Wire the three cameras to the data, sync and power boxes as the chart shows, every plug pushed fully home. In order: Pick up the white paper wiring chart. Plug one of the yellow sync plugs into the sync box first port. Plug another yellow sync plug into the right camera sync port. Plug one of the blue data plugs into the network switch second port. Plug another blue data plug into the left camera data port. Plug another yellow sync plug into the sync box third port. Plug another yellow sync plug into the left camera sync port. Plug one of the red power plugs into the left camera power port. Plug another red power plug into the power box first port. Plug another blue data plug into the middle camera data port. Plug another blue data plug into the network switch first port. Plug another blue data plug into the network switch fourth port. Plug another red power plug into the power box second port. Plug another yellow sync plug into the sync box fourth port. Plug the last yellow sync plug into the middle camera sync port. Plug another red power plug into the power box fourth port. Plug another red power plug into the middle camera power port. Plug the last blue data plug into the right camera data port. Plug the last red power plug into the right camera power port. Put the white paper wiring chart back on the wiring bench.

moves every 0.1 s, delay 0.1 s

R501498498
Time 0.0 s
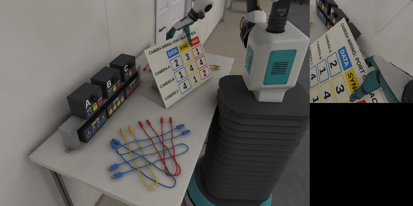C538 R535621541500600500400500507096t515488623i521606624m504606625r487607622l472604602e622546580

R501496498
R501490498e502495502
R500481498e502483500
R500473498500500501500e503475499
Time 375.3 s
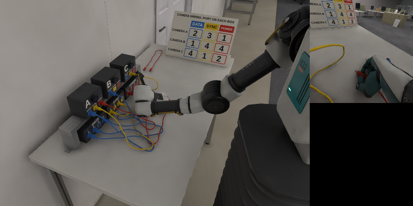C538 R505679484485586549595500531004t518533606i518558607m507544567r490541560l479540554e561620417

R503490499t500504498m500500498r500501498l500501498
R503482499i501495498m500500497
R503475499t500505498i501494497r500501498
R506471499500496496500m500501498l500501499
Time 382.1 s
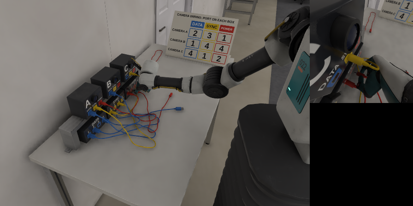C538 R480673498452587493535526590002t517534606i519556609m507545562r490543556l478542551e566616434

R510498496t501505498r500499501l501499501
R508498497500500500500m500500502
Rt501504498i501495497r500499501l500499501
R504498499m500499502r500500501l500499501
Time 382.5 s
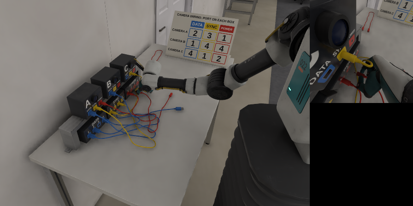C538 R482673497452587493535526590002t517534606i519556609m507545564r490542557l478541551e569617434

Rr500500501l500500502
Rr500500501
Rm500500501l501500501
hold
R501498500500502500500m500500501r500499501
R496497502500504500500
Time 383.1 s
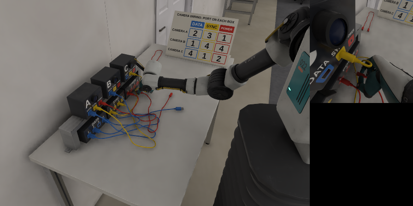C538 R482673497452587493535526590001t517534606i519556609m507544566r490542559l479541553e569617434

R493497502500505500500
R493497502
R496498501
R499497501
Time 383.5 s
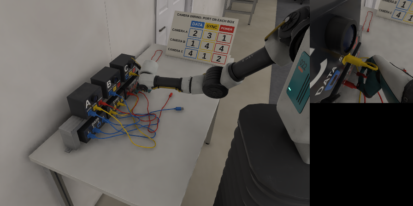C538 R478673499452587495539527588001t517534606i519556609m507544566r490541559l479541553e562614433

R500497500
R500497500
R500497500
R500497500
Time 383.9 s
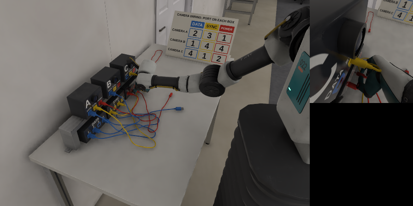C538 R477673500451587495539527588001t517534606i519556609m507544566r490541559l479541553e560612433

R501497499
Rt501505498i500494497m500500499r500501499
Rt501506498m500500498r500501498l500501499
Ri501493496m500501498l500501498
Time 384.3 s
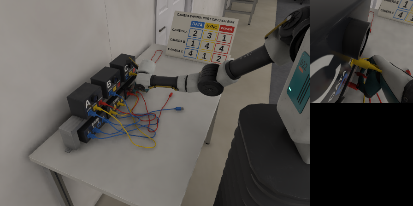C538 R476674500451587495539527588001t517534606i518556609m507544565r490542558l478541553e559612433

Rt502507497i502492496m500501498r500501498
Rr500501498
R504496498m500500499l500500499
R505496498m500500499
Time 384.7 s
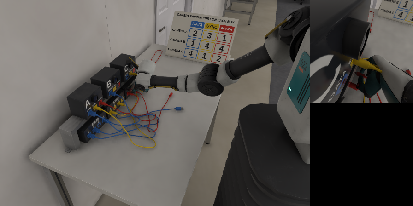C538 R476674500451587495539527588002t517534606i520556609m507545563r490543556l478542551e559612433

R507496497
R508496497
R510497496
R509497496t500506497i500494496
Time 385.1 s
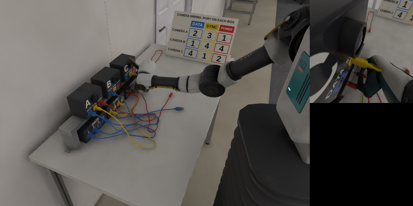C538 R478673499451587495539527588002t518534607i520556609m507545563r490543556l478542551e562614433

R508498497t500504498i499496497m500500501r500500501l501500501
Ri500495497m500499502r500499502l501499502
Rm500499503
Rr500499502
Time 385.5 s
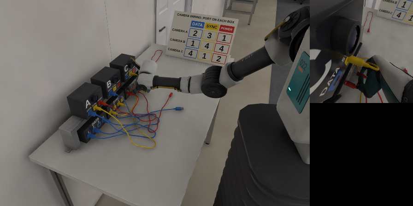C538 R479673499452587495539527588001t517534606i518556609m507544565r490542558l479541553e563614433

hold
R506498497
R509498496
R511498495
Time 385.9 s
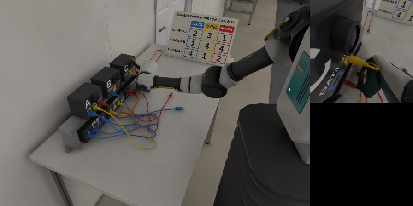C538 R480673498452587495539527588001t517534606i518556609m507544566r490542559l479541553e564615433

R511498496
R509498496
R507498497
R505498498
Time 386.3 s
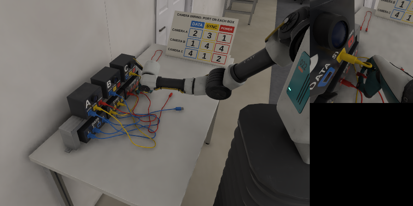C538 R482673497452587495539526588001t517534606i518556609m507544566r490542559l479541553e568617433

hold
hold
hold
R499497501500499498500
R494495503499498497500
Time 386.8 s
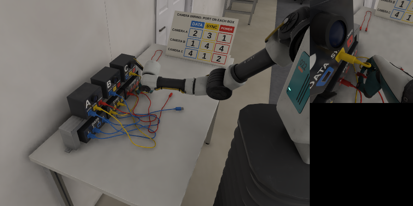C538 R481673498453588494539526588001t517534606i518556609m507544566r490542559l479541553e567617433

R492494503
R495496502
R498498501
R500497500
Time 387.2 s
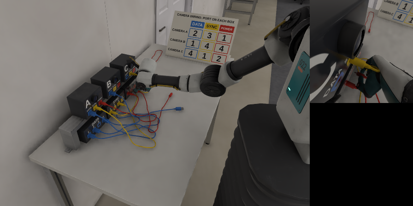C538 R478673499454589493538527589001t517534606i518556609m507544566r490542559l479541553e561613433

R500497500
R500497500501500500500
R500497500m500500501l500500501
R500496499t501505498
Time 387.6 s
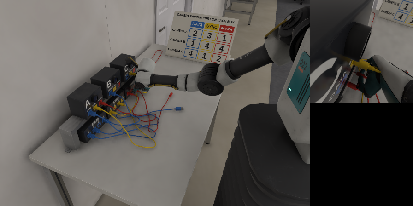C538 R477673500454589493538526589001t517534607i518556609m507544566r490542559l478541553e559611433

Rt501506498i501494497m500500499r500500499l500501500
Ri501493496m500501498r500501498l500501498
Rt501507497
Rt501508496i501492495m500501498r499501498
hold
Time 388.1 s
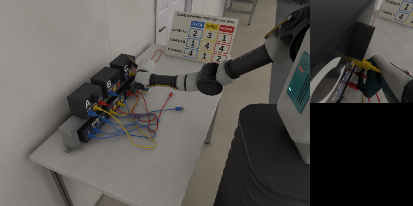C538 R476673500454588493537526589002t517534607i518556609m507545564r490543557l478542552e558611433

R504496499l500500499
R505496498i502492496m500500499
R507496498
R508496497
R508496497
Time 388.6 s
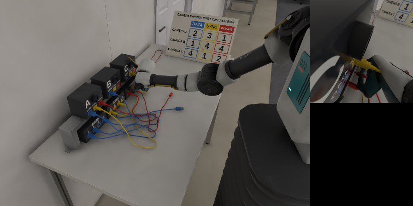C538 R477673500454588493537526589002t517534606i519556609m507545563r489543556l478542551e560612433

R509497496
R509497497t501507497i500493496
Rt501505498i500495497
Rt501504498m500499502r500500501l501500501
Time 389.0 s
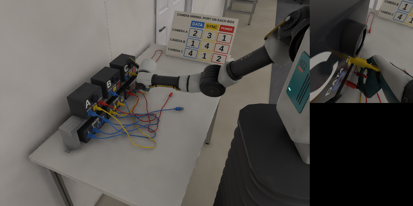C538 R479672499454589494538526589002t517534606i519556609m507545563r489543556l478542551e562613433

Rm500499503r500499502l501499502
R504498498
Rm500500502r500499502l501499502
R507498496
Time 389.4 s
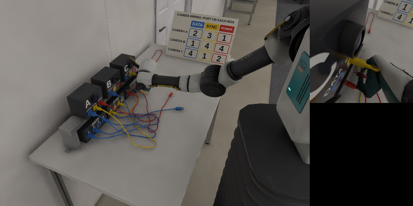C538 R479673499454589493538526589001t517534607i519556609m507544565r490542558l478541553e562613433

R511498495
R512498495
R510498496
R508498497
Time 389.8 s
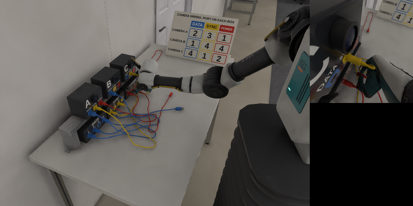C538 R482673498454589494538526589001t517534607i519556609m507544566r490542559l479540554e566616433

hold
hold
hold
hold
R499499501500500500500
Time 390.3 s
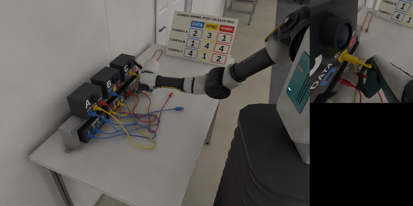C538 R482673498454589493538526589001t517534607i519556609m507544566r490542559l479540554e567616434

R495500503499500499500
R493500503
R495498501
R498497500
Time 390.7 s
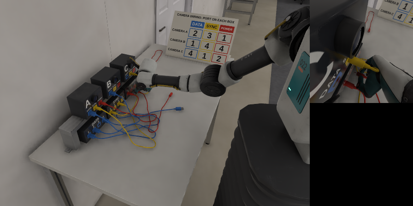C538 R478673499455589492538527589001t517534607i519556609m507544566r490542559l479540554e561612433

R500496500
R501497500
R501497499
R501496499
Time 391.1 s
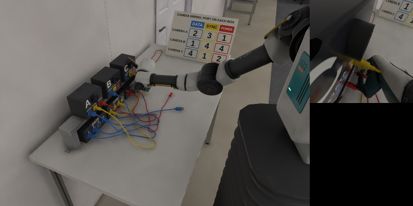C538 R477674500455589492538527589001t517534607i519556609m507544566r490542559l479540554e558611433

R501496499
Rt501505498i501494497r500500499l500501499
Rt501506497m500500498r500501498
Rt501507497i501493496l500501498
Ri501492496m500501498r500501498
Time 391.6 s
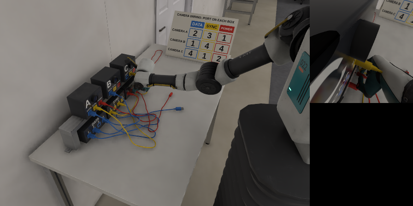C538 R477674500455589492538527589001t517534607i518556609m507544565r490542558l478541552e557610433

Rt501508497m500501498
R503496499
R502495500r500500499
Ri502492495
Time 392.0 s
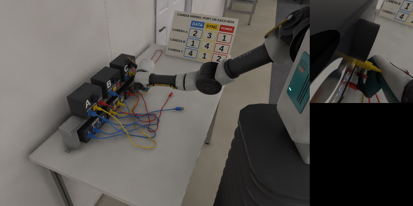C538 R476674500455589492538527589002t516534607i518556609m507545563r490543557l478541552e557610433

R502494499
hold
hold
R501494498t502510495i501490494
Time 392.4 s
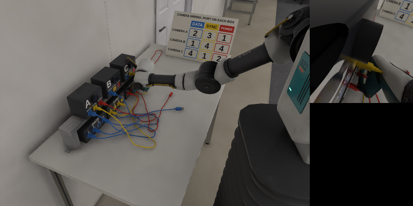C538 R476674500455589492538527589002t516534607i519556609m507545563r490543556l478541551e556609433

R501494499t503517490i503484489m500499501r500500501
R500493499t504524485i505478483
Rr500501500
R499492499m500501500
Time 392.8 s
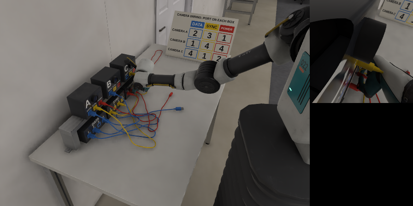C538 R476674500455589492538527589001t516534606i518555609m507544564r490543557l478541552e555608433

R498492500m500501499r500500499
R497491500
R496490500
hold
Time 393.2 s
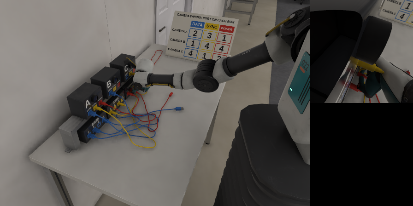C538 R476675501456589492538527588001t515534606i519555609m507545563r490543556l478541551e553606433

R497489499500500500500
R497489498
R497488497
hold
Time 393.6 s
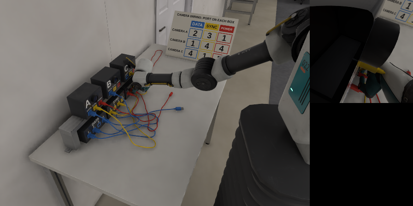C538 R475675501456589492538527588000t513535606i519555609m507545563r490543556l478541551e552605433

hold
hold
hold
R499488497t507521487i505479484l500501499
R500489496t507519489i504481487
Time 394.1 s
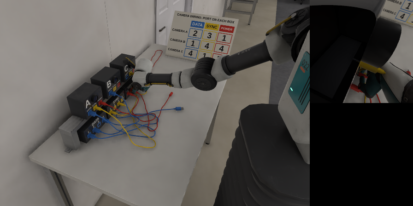C538 R475675501456589492538527588000t513535606i518555609m507545563r490543556l478541551e552606433

R502489496t507517490i504483488
R504489495t506516492i503484490
R507490494t505515492i503485490
R510491493t505514493i503486491
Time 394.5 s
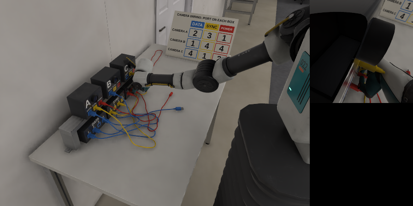C538 R476674500455589492538527588000t515535606i519556609m507545563r490543556l478542551e556609433

R513493493501500500500
R516494492
R519496492t502512494i502488492
R519499492t502508496i502492495r500501499
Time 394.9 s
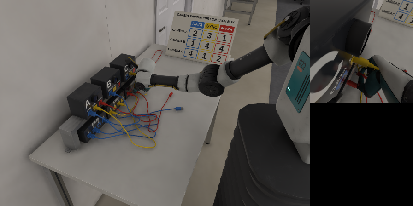C538 R480673497455589493537526589001t516535607i520555609m507545563r490543556l478542551e564615433

R516499494t501507497i500493496
R512499496t502507497
R508498497
hold
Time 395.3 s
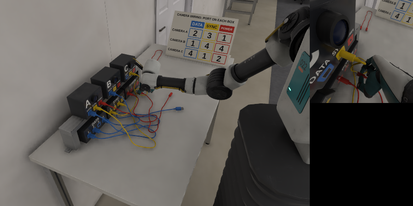C538 R484673496455589492538526589001t516534607i518556609m507545563r490544555l478542550e569617434

hold
hold
hold
hold
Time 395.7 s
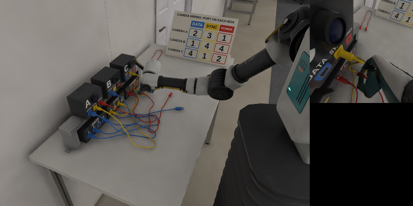C538 R484673496455589492538526589001t516534607i518556609m507545563r490544555l478542550e569618434

hold
Rt501507497i502492495
hold
hold
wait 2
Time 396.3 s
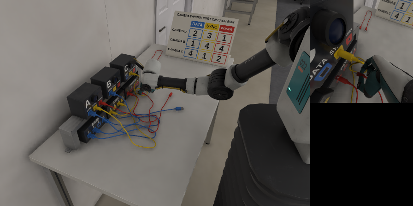C538 R484673496455589492538526589001t516534607i519556609m507545563r490544555l478542550e569618434

hold
hold
R510498499503504500500
R517498499507508500500
R525500499511512500500t500506497
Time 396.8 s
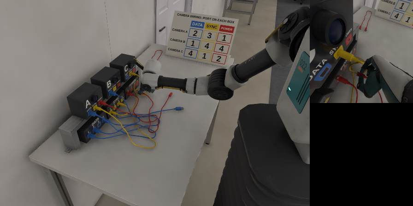C538 R486673496455589496540524588001t516534607i519556609m507545563r490544555l478542550e572619433

R528501499513514499500t500507497
R530504498513516499500
R529507498513516499500t501508496i501491494
R525510499512513500500t501509496i501490494
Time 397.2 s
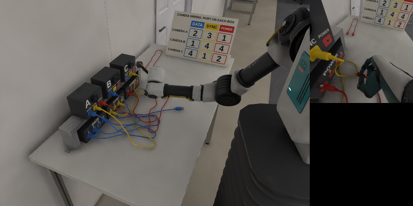C538 R496674497458589519557510582001t515534607i519556609m507545563r490544555l478542550e577624428

R519511499509510500500t502511495i502489493
R513510499506507500500t501507497i501492495
R508507499t501506497
R505503499
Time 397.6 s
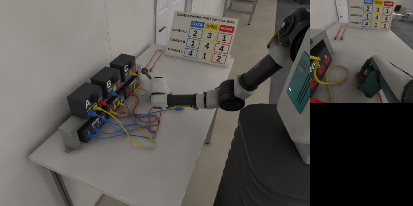C538 R502678497461586534567501574002t515534607i518556609m507545563r490544555l478542550e578625425

Rt501508497i502491495
R504502499500500499500t501509496i502490494
Rt501510496i502489494
Rt501511495i503488493
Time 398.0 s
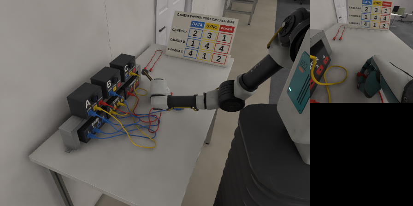C538 R502678497462586535567500574001t516534606i518555609m507545563r490544555l478542550e578625425

Rt501512494i503487492
Rt501513494
R502499499500500500500
hold
R502499499
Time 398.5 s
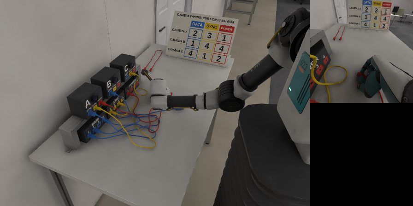C538 R502678497462586535567500574001t515534606i518555609m507545563r490544555l478542550e578625425

hold
R502498499
hold
hold
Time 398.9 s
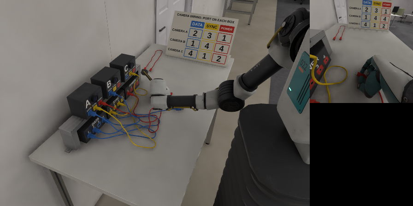C538 R502678497462586534567500574001t515534607i518556609m507545563r490544555l478542550e578625425

hold
Rt501511494i503488492
Rt500505498i501494497
Rt500499500i500501500
